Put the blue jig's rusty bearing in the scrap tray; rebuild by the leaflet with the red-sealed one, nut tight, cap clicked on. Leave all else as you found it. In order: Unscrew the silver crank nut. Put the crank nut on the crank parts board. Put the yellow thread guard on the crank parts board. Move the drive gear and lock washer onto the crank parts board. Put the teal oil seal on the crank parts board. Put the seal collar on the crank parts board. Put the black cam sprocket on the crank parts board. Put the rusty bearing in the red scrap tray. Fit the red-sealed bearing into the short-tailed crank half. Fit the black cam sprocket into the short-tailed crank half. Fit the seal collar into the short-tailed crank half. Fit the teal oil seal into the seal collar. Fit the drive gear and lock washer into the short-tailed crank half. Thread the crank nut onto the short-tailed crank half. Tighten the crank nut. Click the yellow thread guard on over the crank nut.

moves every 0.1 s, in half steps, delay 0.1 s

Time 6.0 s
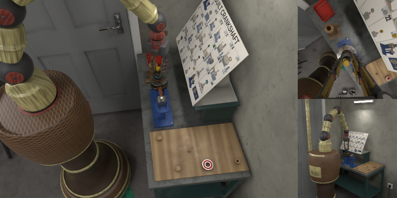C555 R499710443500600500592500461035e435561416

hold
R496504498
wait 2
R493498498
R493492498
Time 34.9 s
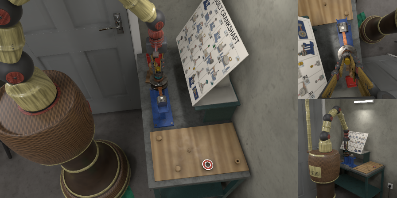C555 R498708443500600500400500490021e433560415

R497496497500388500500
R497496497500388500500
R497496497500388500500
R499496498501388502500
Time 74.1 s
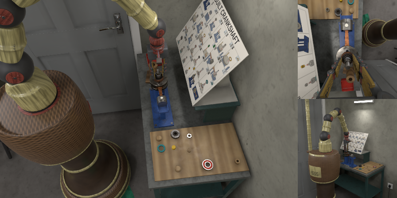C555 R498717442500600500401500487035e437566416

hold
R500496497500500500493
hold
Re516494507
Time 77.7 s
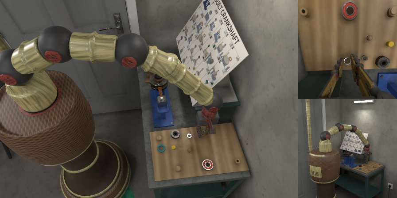C555 R552765380500600500401500487024e476622383

R497512503
R498504501
hold
hold
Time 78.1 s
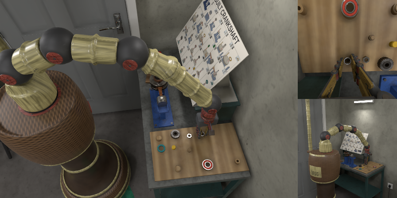C555 R552768380500600500401500487024e476625383

hold
hold
R497498503500500500527
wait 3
R498496501
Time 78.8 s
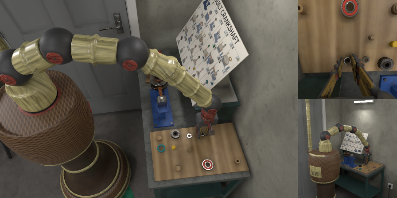C555 R552768380500600500401500487029e476625383

hold
R497494500
hold
R497480500
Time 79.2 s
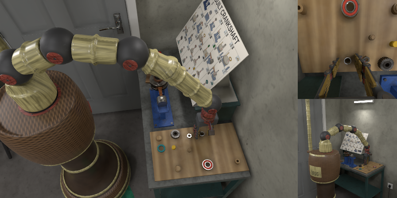C555 R552768380500600500401500487051e476625383

R498454501
R497422503
R491400502
R483388504
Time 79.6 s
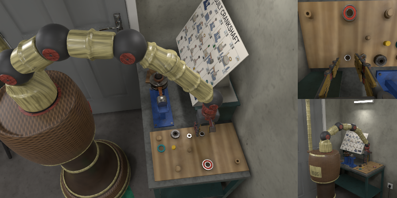C555 R552755380500600500401500487051e474613383

R474386506
R462388510
R452392514
R442396521
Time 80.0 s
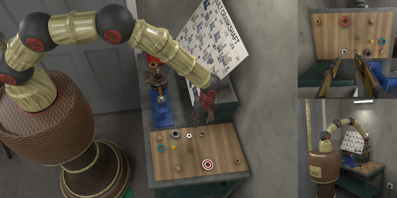C555 R545732382501600500401501487051e465592384

R435402527
R430410534
R422418540
R418428548
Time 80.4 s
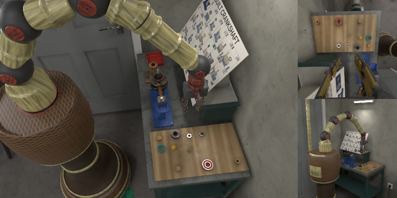C555 R533716387501600500401501487051e456577387

R419434558
R419446568
R423454576
R427462585
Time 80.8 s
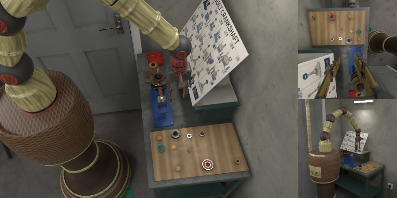C555 R517703400501600500401501487051e442563392

R431470592
R439480599
R447490603
R457500605
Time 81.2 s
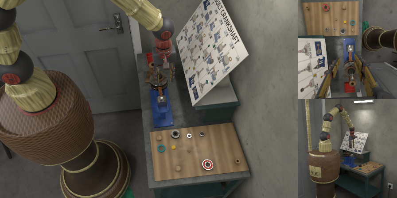C555 R504698419501600499401501487051e431555401

R467508605
R478518590
R488524564
R495534535
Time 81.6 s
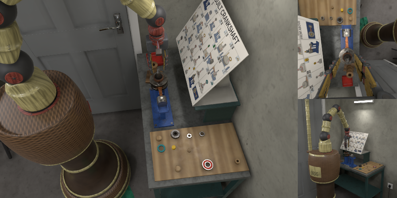C555 R498702440500600499401500487051e430557412

R499546511
R500558500
R497564497
R499556498
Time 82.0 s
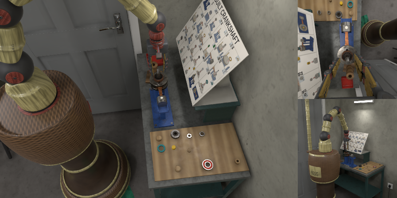C555 R498712442500600500401500487051e434562415

R499540498
R499520498
R497506497
R497498497
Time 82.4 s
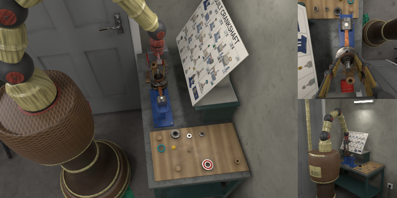C555 R498720442500600500401500487051e438567417

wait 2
R499496498500500500480
hold
R499496498
hold
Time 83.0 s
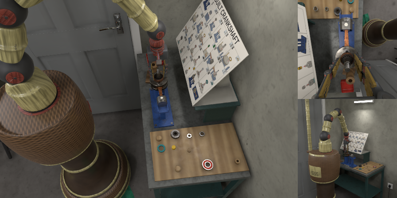C555 R498720442500600500401500487051e438567417

hold
hold
hold
hold
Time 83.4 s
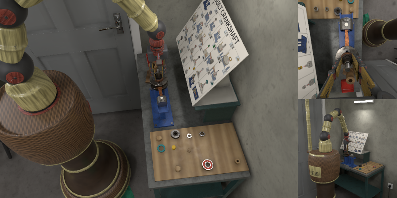C555 R498719442500600500401500487036e438567417

hold
R497498497500500500494
R497486497
R497466497
R497446497
R497434497
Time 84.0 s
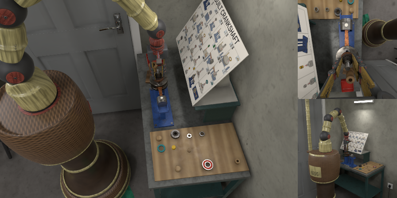C555 R498717442500600500401500487035e437565416

R499432498
R500436497500500500500
R501448489
R500466474
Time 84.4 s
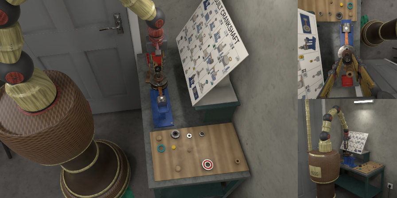C555 R498703442500600500401500487035e430557413

R500486449
R500502420
R500514399
R500524386
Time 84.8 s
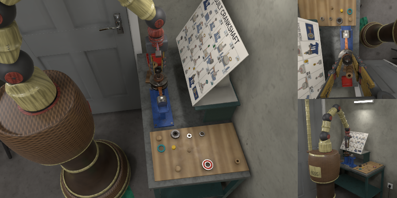C555 R498701430500600500401500487035e429555406

R499530385
R500534386
R499540388
R500544389
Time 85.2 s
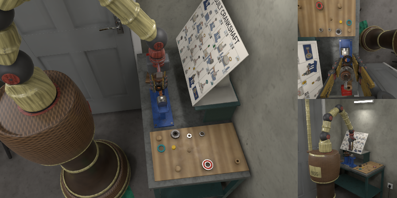C555 R498707410500600501401500487035e432557398

R501546391
R500550392
R498552393
R498556396
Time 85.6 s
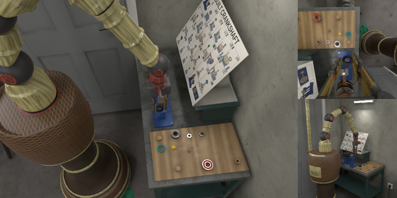C555 R499719384500600501401500487035e440564384

R499558400
R499564403499500498500
R498570406
R499576410
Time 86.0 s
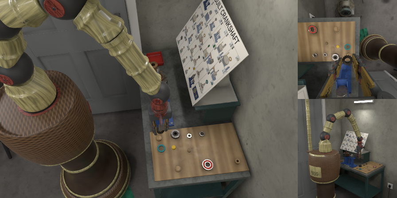C555 R499730365500600501401500487035e445571374

R501582419
R500590428
R499592444
R498592466
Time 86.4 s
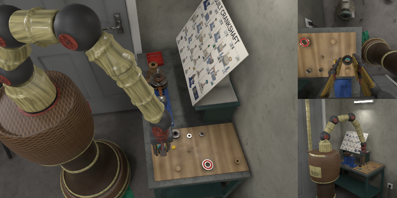C555 R499747348500600501401500487035e452585362

R499576483
R499556496
R500534500
R497524503
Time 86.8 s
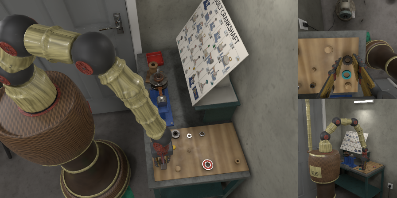C555 R499765343500600500401500487035e458601357

R498514501
hold
hold
R498498501500500500530
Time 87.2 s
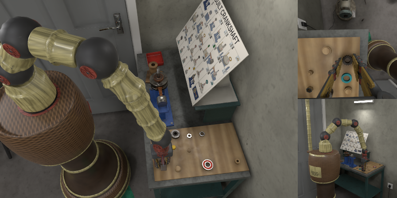C555 R499768343500600500401500487035e459603357

hold
hold
hold
hold
hold
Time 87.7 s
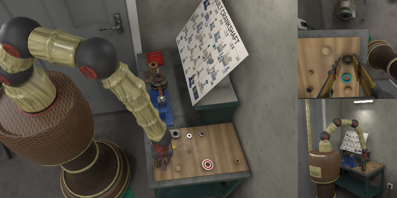C555 R499768343500600500401500487039e459603357

hold
hold
hold
hold
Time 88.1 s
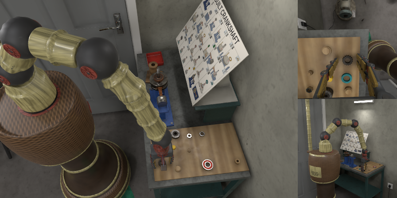C555 R499768343500600500401500487065e459603357

R497492500
R497468500
R500440503
R503412513
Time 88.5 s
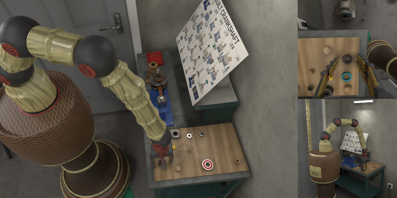C555 R499764343500600500401500487065e458601357

R504398527
R508396548
R512404565
R512414578
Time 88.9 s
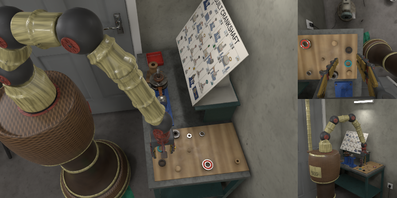C555 R501744350501600500401501487065e452585362

R513420585
R510426592
R509430596
R507436600
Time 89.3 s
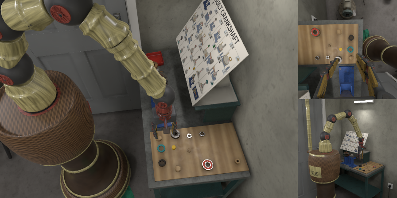C555 R504727370501600499401500487065e445570378

R504440603
R501444605
R499446607
R496450609
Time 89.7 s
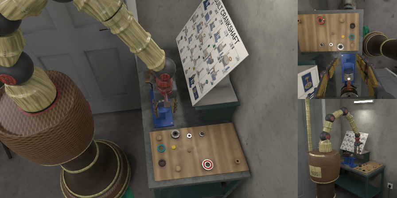C555 R505717388500600499401500487065e441565387

R494452610
R490458611
R487460611
R484464611
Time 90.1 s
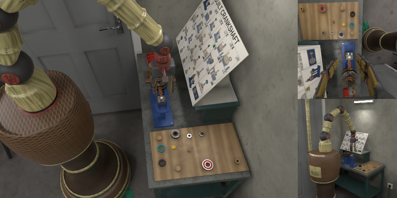C555 R503707414500600499401500487065e434559400

R483468612
R481474606
R479482597
R480498573
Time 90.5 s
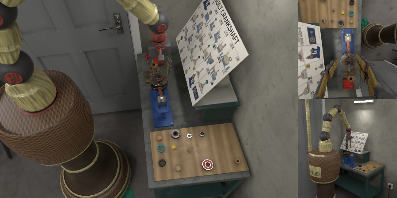C555 R500702436500600499401500487065e430557410

R485514545
R492538519
R498558504
R499574498500500500500
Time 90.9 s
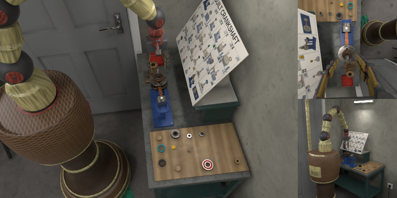C555 R498707442500600500401500487065e431559414

R499576498
R497562497
R499538498
R497516497
